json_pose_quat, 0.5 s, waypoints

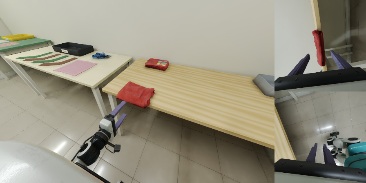R 266 -323 191, 0 0 -100, -92 39 0, 26. L 440 252 11, 99 0 -11, -11 0 -99, 94. Base. Head 24 40. Camera 148 35 453, 70 31 -64, 41 -91 0
{"right": {"position": [0.266, -0.323, 0.191], "rotation": [0.001, 0.551, -0.835, 0.000], "gripper": 0.026}, "left": {"position": [0.440, 0.252, 0.011], "rotation": [0.473, -0.525, 0.527, -0.472], "gripper": 0.094}, "base": [0.000, 0.000, 0.000], "head": [0.420, 0.700]}

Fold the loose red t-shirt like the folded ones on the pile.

{"left": {"position": [0.520, 0.245, 0.007], "rotation": [0.480, -0.519, 0.518, -0.481]}}
